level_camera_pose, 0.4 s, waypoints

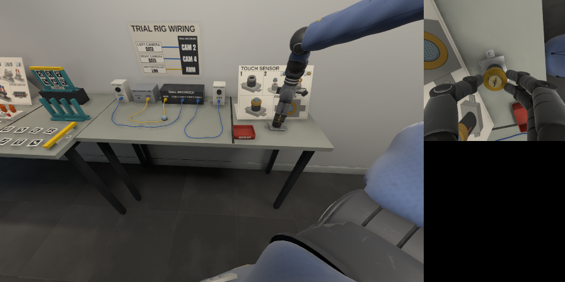R 360 470 710, 0 100 0, -39 0 -92, 43, tips 0 -33 176, 15 32 178, -15 31 177. Base. Camera 548, 0 68 74, 100 0 0
R590618427500600500461500408043t500500500i500500500m500500500 B500500500

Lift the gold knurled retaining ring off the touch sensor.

R590618427500600501533501406028t500511497i500492498m500493498
